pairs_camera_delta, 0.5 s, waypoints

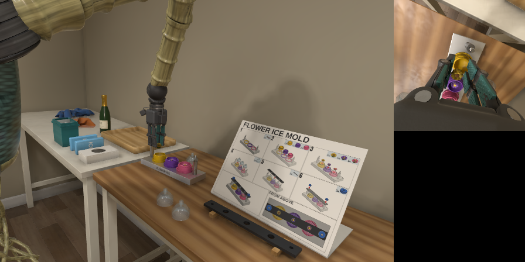R -183 48 1129, -6 97 25, 65 -15 74, 30. Base. Camera 451, 6 -97 -25

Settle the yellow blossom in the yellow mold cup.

position x=+4 y=+7 z=+12 rotation rx=+0.2 ry=+0.1 rz=-0.2 grip=-1 | base forward=+0 left=+0 turn_left=+0.0
